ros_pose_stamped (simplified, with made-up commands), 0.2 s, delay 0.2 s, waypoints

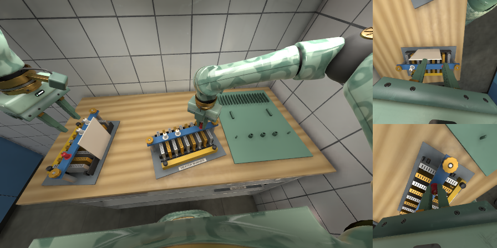R 455 -100 106, 0 -1 -100, -58 -82 0, 14. L 406 310 238, 0 -1 -100, -94 33 0, 38. Base. Camera 151 -7 518, 61 -6 -79, -10 -100 0
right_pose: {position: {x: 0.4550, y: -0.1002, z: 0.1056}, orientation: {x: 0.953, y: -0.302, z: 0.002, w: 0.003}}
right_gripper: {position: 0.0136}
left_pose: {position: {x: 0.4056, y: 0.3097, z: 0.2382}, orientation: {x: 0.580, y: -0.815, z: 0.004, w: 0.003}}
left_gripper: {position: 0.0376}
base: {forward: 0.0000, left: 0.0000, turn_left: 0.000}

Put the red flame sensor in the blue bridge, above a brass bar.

right_pose: {position: {x: 0.4547, y: -0.0997, z: 0.1068}, orientation: {x: 0.953, y: -0.303, z: 0.003, w: -0.002}}
right_gripper: {position: 0.0225}
left_pose: {position: {x: 0.4057, y: 0.3099, z: 0.2376}, orientation: {x: 0.579, y: -0.816, z: 0.006, w: 0.001}}
base: {forward: 0.0000, left: -0.0002, turn_left: 0.000}
